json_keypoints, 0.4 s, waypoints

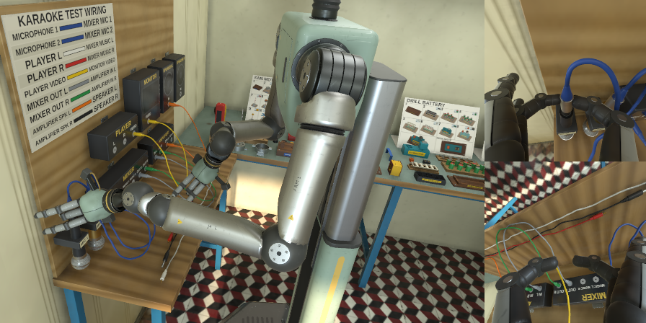R 357 -86 155, 35 -21 -91, 52 85 1, 20, tips 0 -20 129, 23 100 131, 0 18 131, -23 102 129. L 669 151 236, 87 -28 -41, -34 -94 -7, 12, tips 0 18 128, 23 -78 145, 0 -12 132, -23 -77 146. Base. Camera 278 898 821, -6 -88 -48, -100 2 9
{"right": {"points": [314.8, -61.4, 264.0, 347.0, -103.5, 154.5, 367.8, -69.4, 154.8], "thumb": [0.0, -19.6, 128.9], "index": [23.0, 100.3, 131.3], "middle": [0.0, 18.0, 130.6], "ring": [-23.0, 102.3, 129.1]}, "left": {"points": [564.3, 184.2, 284.3, 663.4, 135.5, 234.5, 674.3, 165.9, 236.9], "thumb": [0.0, 18.0, 128.3], "index": [23.0, -78.0, 144.9], "middle": [0.0, -12.1, 131.5], "ring": [-23.0, -77.0, 145.7]}, "base": [0.0, 0.0, 0.000]}

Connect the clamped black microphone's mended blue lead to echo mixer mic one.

{"right": {"points": [314.8, -61.5, 264.0, 347.0, -103.7, 154.5, 367.8, -69.5, 154.8], "thumb": [0.0, -19.4, 128.8], "index": [23.0, 103.0, 128.7], "middle": [0.0, 17.9, 130.6], "ring": [-23.0, 102.3, 129.0]}, "left": {"points": [564.2, 184.6, 281.4, 665.3, 141.7, 232.0, 672.0, 160.5, 233.5], "thumb": [0.0, 9.7, 124.1], "index": [23.0, -77.9, 145.0], "middle": [0.0, 3.2, 122.3]}}
